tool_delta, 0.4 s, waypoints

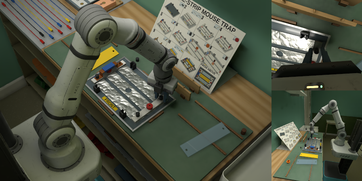R 96 1121 871, 0 100 0, 88 0 -48, 28. Base. Camera 1181, -1 78 63, 100 1 0

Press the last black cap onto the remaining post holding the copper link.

R505494479500500500500 B500500500
